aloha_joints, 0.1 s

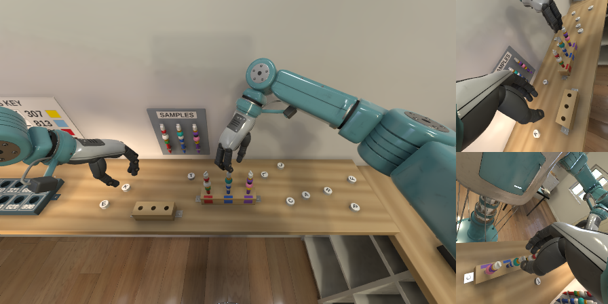R joints 87 14 -77 69 115 -91 -78, 456 -16 186, 0 0 -100, -70 72 0, 26, tips 15 26 124, 24 67 126, 7 67 125. L joints 104 80 -101 131 78 -52 19, 410 264 187, 0 0 -100, -82 58 0, 30, tips 15 -24 125, 24 -69 125, 6 -69 125. Torso joints 349. Base. Head 0 45. Camera 135 0 548, 71 0 -71, 0 -100 0
[1.823, 1.396, -1.762, 2.279, 1.364, -0.909, 0.338, 0.32, 0.015, -0.024, 0.125, 0.024, -0.069, 0.125, 0.006, -0.069, 0.125, 1.518, 0.241, -1.338, 1.199, 2.003, -1.580, -1.366, 0.27, 0.015, 0.026, 0.124, 0.024, 0.067, 0.126, 0.007, 0.067, 0.125, 0.349, 0.000, 0.000, 0.000, 0.000, 0.785]

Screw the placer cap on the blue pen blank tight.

[1.823, 1.397, -1.762, 2.279, 1.365, -0.907, 0.337, 0.32, 0.016, -0.024, 0.125, 0.024, -0.069, 0.125, 0.006, -0.069, 0.125, 1.528, 0.150, -1.344, 1.078, 1.999, -1.681, -1.525, 0.27, 0.015, 0.026, 0.124, 0.024, 0.067, 0.126, 0.007, 0.067, 0.125, 0.349, 0.000, 0.000, 0.000, 0.000, 0.785]
